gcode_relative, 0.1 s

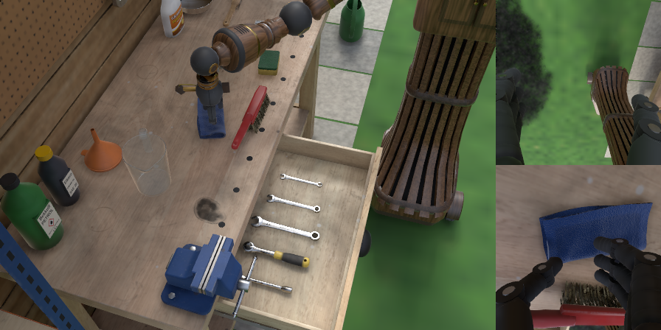R 522 -674 228, -14 -6 -99, -92 -37 16, 37, tips 0 -28 145, 23 27 146, 0 27 146, -23 27 147. L 437 371 453, 0 0 -100, 0 -100 0, 126, tips 0 76 145, 23 -74 147, 0 -74 147, -23 -74 147. Camera 1517 -175 1350, -58 -23 -78, -32 95 -5

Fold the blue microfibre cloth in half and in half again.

T1 G91 G1 X-7.5 Y-6.4 Z-4.8 A0.8 B-2.0 C-0.2 S43.0
T2 G91 G1 X0.0 Y0.1 Z0.0
